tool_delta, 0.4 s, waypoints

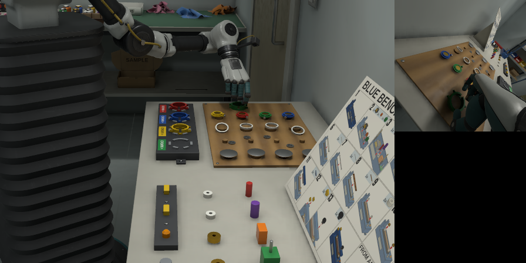R 142 531 1485, 0 100 0, 33 0 -95, 30, tips 16 16 107, 16 78 108, 6 44 74, -10 40 66, -21 39 60. Base. Camera 551, 1 39 92, 100 -2 0

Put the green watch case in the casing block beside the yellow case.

R498500519499499499501t500501500i500499500m500500499r500500500l500500500 B500500500
